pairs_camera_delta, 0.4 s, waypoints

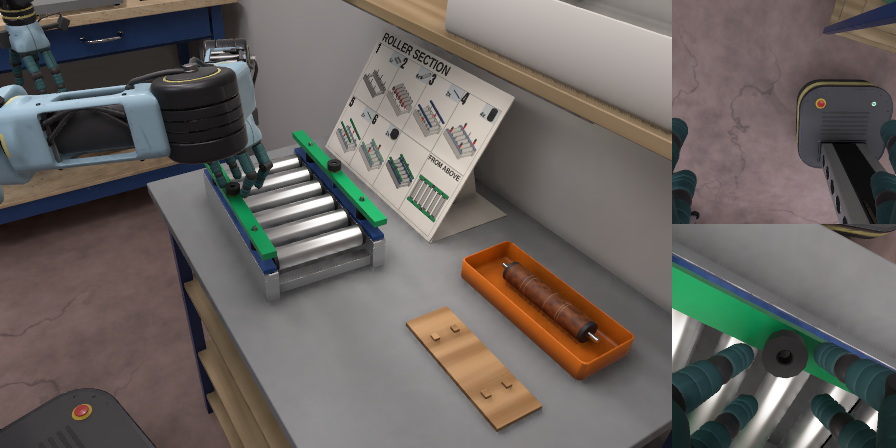R -171 -77 1045, 0 81 59, -81 -34 47, 35, tips 19 -26 131, 19 26 131, -19 25 131, -19 -25 131. L -613 -286 1215, 0 81 59, 71 42 -57, 112, tips 19 66 131, 19 -66 131, -19 -66 131, -19 66 131. Base. Camera 1482, 0 -81 -59

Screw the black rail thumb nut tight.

R: position x=-20 y=-1 z=+1 rotation rx=+0.0 ry=-52.6 rz=-38.5 grip=-1 thumb thumb_x=+0 thumb_y=-1 thumb_z=+0 index index_x=+0 index_y=+0 index_z=+0 middle middle_x=+0 middle_y=+0 middle_z=+0 ring ring_x=+0 ring_y=+0 ring_z=+0 | L: position x=+0 y=+0 z=+0 | base forward=+0 left=+0 turn_left=+0.0
